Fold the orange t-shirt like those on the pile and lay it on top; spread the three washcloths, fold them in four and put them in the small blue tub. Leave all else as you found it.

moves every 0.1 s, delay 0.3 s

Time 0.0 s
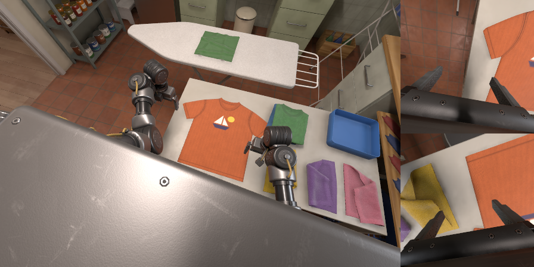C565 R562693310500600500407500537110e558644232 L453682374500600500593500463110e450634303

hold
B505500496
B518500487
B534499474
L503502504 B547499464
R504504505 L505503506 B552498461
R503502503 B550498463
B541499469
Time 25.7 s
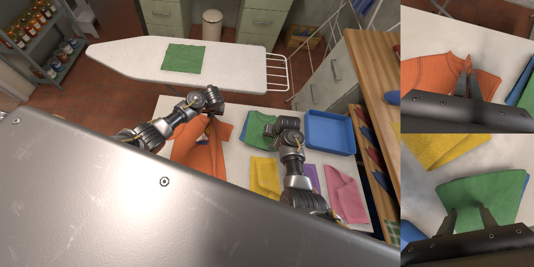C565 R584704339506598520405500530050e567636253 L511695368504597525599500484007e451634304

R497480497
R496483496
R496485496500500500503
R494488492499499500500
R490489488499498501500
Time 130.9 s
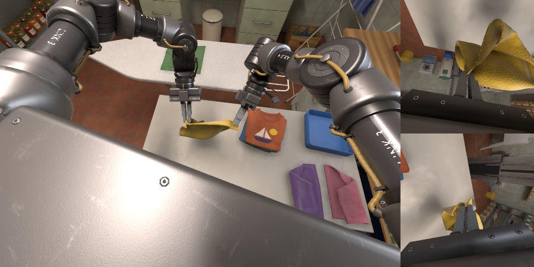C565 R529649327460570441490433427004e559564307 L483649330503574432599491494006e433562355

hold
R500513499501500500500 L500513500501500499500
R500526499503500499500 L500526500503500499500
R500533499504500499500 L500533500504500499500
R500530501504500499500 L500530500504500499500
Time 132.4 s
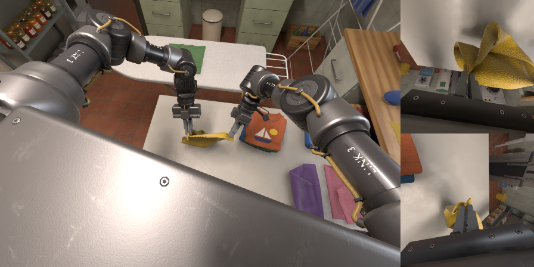C565 R529675327463579451488443419004e556582302 L483675330505582443599489492006e436578351

R500512495505501499500 L499512496505499499500e494503499
R499510494505500499500 L499510494505500499500
R499510493505499499500 L499509493505500499500
R498509492505500499500 L498509492505500499500
R498510491506500499500 L497510491505500499500
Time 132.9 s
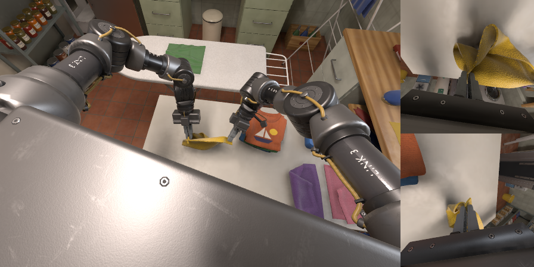C565 R529683326464583458486450414004e560585301 L483683329507586449599488492006e434582350

R498509491506500499500 L498509490506500498500
R498509490506500499500 L498509489506500498500
R498508489506500499500 L498508489506500498500
R497509487506500499500 L498509487506500499500
R497508487506500499500 L497509486506500499500
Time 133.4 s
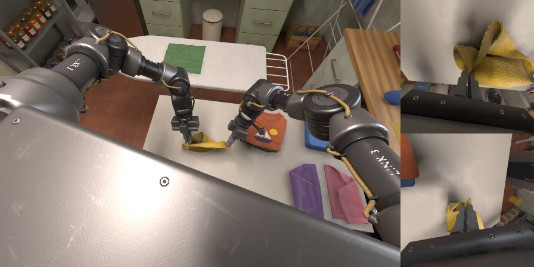C565 R528688322466587465486459410004e570586300 L482688325508590457599486490006e430584349

R497508486506500499500 L497508486505500499500e488514492
R497508485506500499500 L496508485505500499500
R496508483506501499500 L496508484506500499500
R496507483505500499500 L497507484506500498500
R498504489504500499500 L498504489
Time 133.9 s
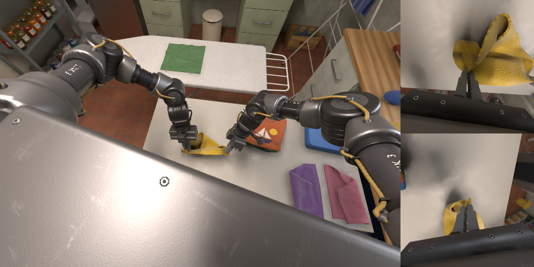C565 R526693315468592476485470406004e581589296 L480693318511594468598485489006e424591346

L499501496
R500500500500500500500
hold
hold
L500500499
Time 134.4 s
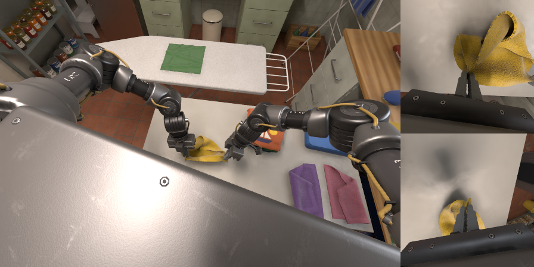C565 R525695310469593482484476404004e585591294 L479695313512596474598484488006e422593344

hold
L500502498500500500505
L499507496
L498510494500500500516
L497508494
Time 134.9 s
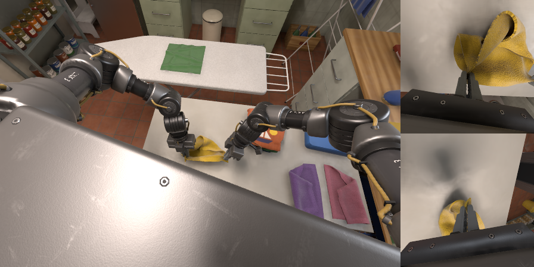C565 R525695310469593481484475404004e585591294 L479696313512596473598484488006e422594344

L497502497502502500503
L496496499504507499500
L495489501506511498500
L492484501507513497500
L491482502507513497505
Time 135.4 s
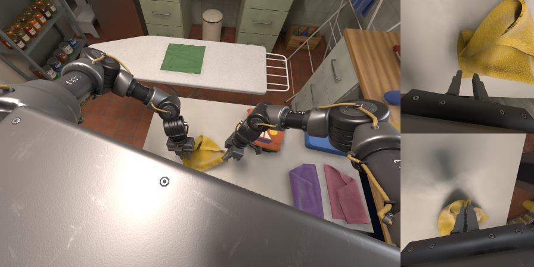C565 R525695310469593481484475404004e585591294 L478699310512596474598484487025e422596343

L490483502507513497500
L490487503507513497500e493486505
L491491503507515497500e494490503
L492495505507517497500
L492496508507518497500
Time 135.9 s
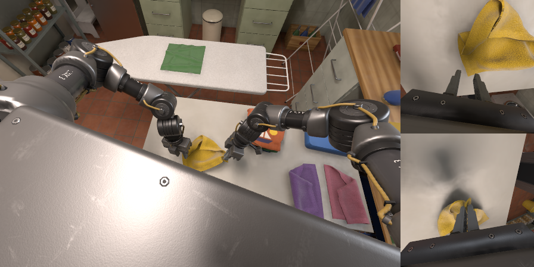C565 R525695310469593481484475404004e585591294 L475691311512598483592482464030e418591345

L492496511507518497503
L492496514507517497500
L494497516507517497500
L494497518508517497500
L494498519508517497500e487490500
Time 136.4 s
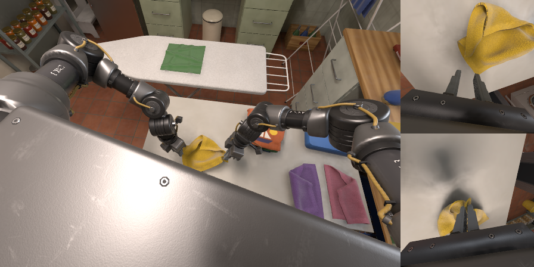C565 R525695310469593481484475404004e585591294 L470688315514599491575484436030e413586345

L494498522507518496500
L494498524507518496500
L494498525507517497503
L494499526508517497500
L495499529508517497500
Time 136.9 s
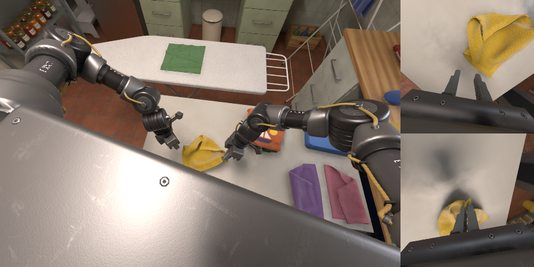C565 R525695310469593481484475404004e585591294 L467687324519598499551490415033e406582345

L496499524506515497500
L498499513
L499500503
hold
hold
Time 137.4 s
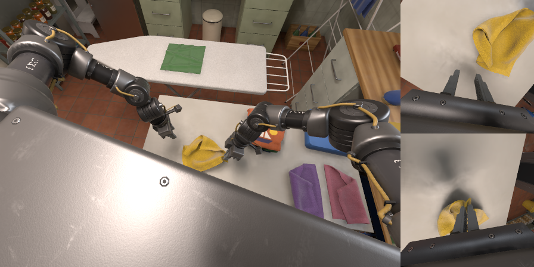C565 R525695310469593481484475404004e585591294 L464686338525597505523499403036e399578344

hold
hold
L507503491499494501503
L514506482498487503506e521510506
L517508477498484504500e529514507
L517508478498483504503
